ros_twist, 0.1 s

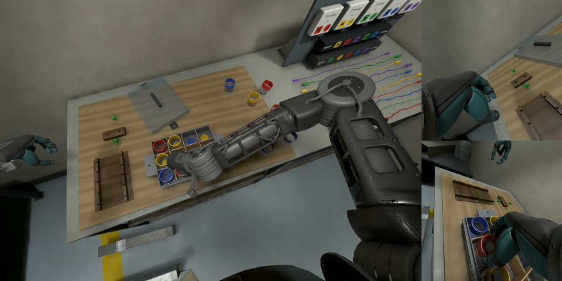R 393 37 89, 0 0 -100, 72 70 0, 45, tips 15 17 125, 24 76 125, 6 77 125, -11 43 55. L 546 420 200, 0 0 -100, -100 1 0, 27, tips 15 -26 124, 23 -68 125, 6 -68 125, -10 -40 66. Base. Camera 216 -20 696, 38 -14 -91, -33 -94 0

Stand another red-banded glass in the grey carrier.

right_twist: {linear: {x: 0.001, y: -0.002, z: -0.038}, angular: {x: 0.00, y: 0.00, z: 0.00}}
right_gripper: {position: 0.030}
right_thumb: {thumb_x: -0.004, thumb_y: -0.054, thumb_z: 0.011}
right_index: {index_x: 0.004, index_y: 0.025, index_z: 0.005}
right_middle: {middle_x: 0.000, middle_y: 0.027, middle_z: 0.010}
right_ring: {ring_x: 0.000, ring_y: 0.000, ring_z: 0.000}
left_twist: {linear: {x: 0.000, y: 0.000, z: 0.000}, angular: {x: 0.00, y: 0.00, z: 0.00}}
left_gripper: {position: 0.027}
left_thumb: {thumb_x: 0.000, thumb_y: 0.000, thumb_z: 0.000}
left_index: {index_x: 0.000, index_y: 0.000, index_z: 0.000}
left_middle: {middle_x: 0.000, middle_y: 0.000, middle_z: 0.000}
left_ring: {ring_x: 0.000, ring_y: 0.000, ring_z: 0.000}
cmd_vel: {linear: {x: 0.000, y: 0.000}, angular: {z: 0.00}}
